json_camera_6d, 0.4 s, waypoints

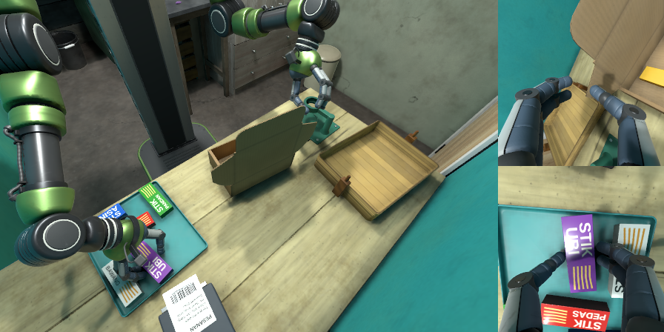R -245 232 565, 15 70 70, -61 62 -49, 46, tips 0 -32 145, 12 31 147, -12 31 147. L 169 -160 611, 17 98 -7, -68 17 71, 26, tips 0 22 146, 12 -21 146, -12 -21 146. Base. Camera 1413, 5 -57 -82
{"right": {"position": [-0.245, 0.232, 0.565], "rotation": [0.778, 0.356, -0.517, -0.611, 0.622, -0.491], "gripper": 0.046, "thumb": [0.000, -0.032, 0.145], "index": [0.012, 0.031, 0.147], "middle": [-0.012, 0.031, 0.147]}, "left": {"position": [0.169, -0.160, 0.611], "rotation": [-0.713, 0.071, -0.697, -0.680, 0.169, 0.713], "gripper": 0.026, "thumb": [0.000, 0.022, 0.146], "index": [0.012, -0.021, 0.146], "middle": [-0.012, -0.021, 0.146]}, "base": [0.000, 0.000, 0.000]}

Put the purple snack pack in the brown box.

{"right": {"position": [-0.245, 0.232, 0.566], "rotation": [0.778, 0.356, -0.518, -0.611, 0.624, -0.488], "gripper": 0.024, "thumb": [0.000, -0.024, 0.144], "index": [0.012, 0.022, 0.146], "middle": [-0.012, 0.024, 0.146]}, "left": {"position": [0.169, -0.160, 0.611], "rotation": [-0.713, 0.071, -0.697, -0.680, 0.169, 0.713], "gripper": 0.026, "thumb": [0.000, 0.022, 0.146], "index": [0.012, -0.021, 0.146], "middle": [-0.012, -0.021, 0.146]}, "base": [0.000, 0.000, 0.000]}
